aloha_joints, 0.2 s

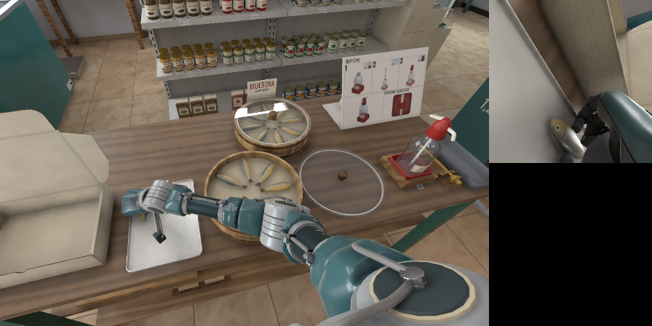R joints 40 12 -60 69 29 -36 -31, 633 69 804, 50 -15 -85, 32 95 2, 15, tips 17 25 106, 17 68 108, 6 44 74, -10 40 66, -22 39 59. Torso joints 780. Base. Camera 122 -38 1498, 58 -30 -76, -47 -88 0
[0.691, 0.215, -1.047, 1.196, 0.504, -0.635, -0.533, 0.16, 0.017, 0.025, 0.106, 0.017, 0.068, 0.108, 0.006, 0.044, 0.074, -0.010, 0.040, 0.066, -0.022, 0.039, 0.059, 0.780, 0.000, 0.000, 0.000]

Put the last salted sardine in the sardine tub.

[0.691, 0.214, -1.048, 1.193, 0.503, -0.636, -0.533, 0.00, 0.017, 0.029, 0.105, 0.018, 0.063, 0.106, 0.006, 0.044, 0.071, -0.010, 0.040, 0.063, -0.021, 0.039, 0.057, 0.779, 0.000, 0.000, 0.000]
